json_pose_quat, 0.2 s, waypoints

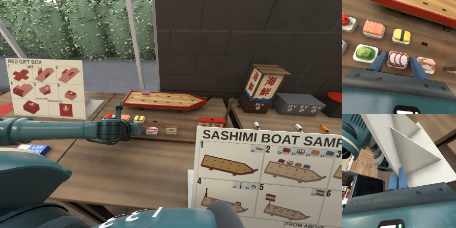R 337 -363 907, -47 77 -44, 83 21 -51, 3. L 433 321 797, 69 17 -71, 25 -97 1, 66. Base. Head 20 40. Camera 110 29 1217, 73 26 -64, 34 -94 0
{"right": {"position": [0.337, -0.363, 0.907], "rotation": [0.518, -0.618, -0.581, -0.110], "gripper": 0.003}, "left": {"position": [0.433, 0.321, 0.797], "rotation": [0.045, -0.916, -0.116, -0.381], "gripper": 0.066}, "base": [0.000, 0.000, 0.000], "head": [0.346, 0.691]}

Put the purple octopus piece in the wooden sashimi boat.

{"right": {"position": [0.336, -0.363, 0.908], "rotation": [0.516, -0.616, -0.585, -0.110], "gripper": 0.000}, "left": {"gripper": 0.040}, "base": [0.000, 0.000, -0.001], "head": [0.333, 0.686]}
